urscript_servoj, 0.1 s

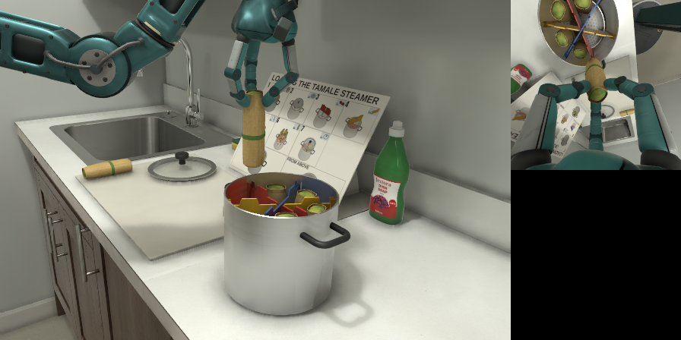R joints 86 68 75 -8 -110 -165, 118 -560 309, 9 9 -99, 26 96 11, 25, tips 0 -18 150, 20 11 151, -20 11 151. Torso joints 738. Camera -593 -561 449, 94 0 -35, 1 -100 2
servoj([1.5026, 1.1865, 1.3150, -0.1398, -1.9237, -2.8723])
rq_move(211)
set_thumb([0.000, -0.018, 0.150])
set_index([0.020, 0.011, 0.151])
set_middle([-0.020, 0.011, 0.151])
set_torso([0.738])

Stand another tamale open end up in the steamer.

servoj([1.5413, 1.2124, 1.2269, -0.2179, -1.9168, -2.8450])
rq_move(237)
set_thumb([0.000, -0.012, 0.147])
set_index([-0.007, 0.004, 0.137])
set_middle([0.007, 0.004, 0.137])
